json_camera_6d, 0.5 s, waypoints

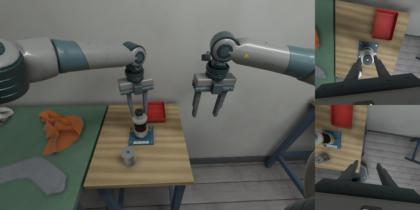R 187 32 600, -1 77 64, 100 -2 4, 72. L -83 29 674, 0 77 64, 95 -21 25, 48. Base. Head -22 39. Camera 623, 0 -77 -64
{"right": {"position": [0.187, 0.032, 0.600], "rotation": [-0.043, -0.639, 0.768, 0.999, -0.023, 0.037], "gripper": 0.072}, "left": {"position": [-0.083, 0.029, 0.674], "rotation": [-0.327, -0.605, 0.726, 0.945, -0.211, 0.250], "gripper": 0.048}, "base": [0.000, 0.000, 0.000], "head": [-0.386, 0.688]}

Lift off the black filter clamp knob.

{"right": {"position": [0.187, 0.032, 0.600], "rotation": [-0.043, -0.639, 0.768, 0.999, -0.023, 0.037], "gripper": 0.072}, "left": {"position": [-0.083, 0.029, 0.674], "rotation": [0.816, -0.371, 0.444, 0.578, 0.520, -0.629], "gripper": 0.048}, "base": [0.000, 0.000, 0.000], "head": [-0.386, 0.689]}
